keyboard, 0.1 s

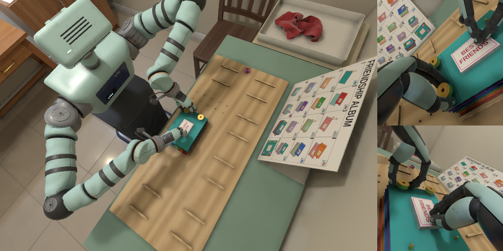R -119 685 240, 26 88 41, 89 -38 25, 0, tips 12 35 104, 19 42 105, 3 40 104. L -97 692 343, -2 100 0, -91 -2 41, 28, tips 13 -19 105, 18 -60 105, 3 -60 105. Base. Camera 1551, -12 93 36, 99 13 0

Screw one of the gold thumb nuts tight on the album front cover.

L> r1 q2 l1 x8 thumb 0 -2 0 index 0 2 0 middle 0 2 0
